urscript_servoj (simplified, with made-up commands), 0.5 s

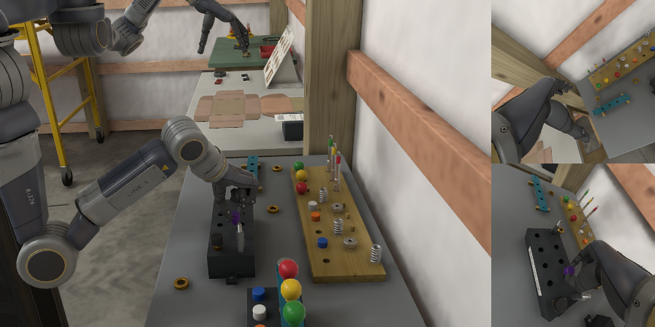R joints 19 13 -35 110 23 -85 -22, 432 -58 109, 1 0 -100, 71 71 1, 6, tips 15 33 124, 15 62 125, 7 45 63, -10 42 56, -22 42 51. L joints 84 82 -50 114 82 -96 24, 403 354 372, 0 0 -100, -100 0 0, 96, tips 15 12 123, 21 -106 124, 4 -106 125, -13 -107 122, -28 -104 102. Torso joints 676. Base. Camera 481 -848 598, -2 90 -43, 100 1 -4
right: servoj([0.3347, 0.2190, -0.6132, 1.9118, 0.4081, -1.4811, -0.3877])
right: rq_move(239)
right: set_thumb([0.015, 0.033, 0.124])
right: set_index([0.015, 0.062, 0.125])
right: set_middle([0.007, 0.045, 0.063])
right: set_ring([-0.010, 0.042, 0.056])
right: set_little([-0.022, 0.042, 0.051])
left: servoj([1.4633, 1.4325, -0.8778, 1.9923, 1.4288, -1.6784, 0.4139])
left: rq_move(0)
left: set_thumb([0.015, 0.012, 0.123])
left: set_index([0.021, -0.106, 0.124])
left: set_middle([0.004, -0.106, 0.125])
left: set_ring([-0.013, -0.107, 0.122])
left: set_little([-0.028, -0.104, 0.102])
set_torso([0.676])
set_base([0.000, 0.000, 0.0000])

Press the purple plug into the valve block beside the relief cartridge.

right: servoj([0.3811, 0.0492, -0.6011, 1.9972, 0.3555, -1.4711, -0.4913])
right: rq_move(255)
right: set_thumb([0.018, 0.059, 0.113])
right: set_index([0.020, 0.037, 0.115])
right: set_little([-0.021, 0.042, 0.051])
left: servoj([1.4616, 1.4330, -0.8792, 1.9917, 1.4271, -1.6775, 0.4147])
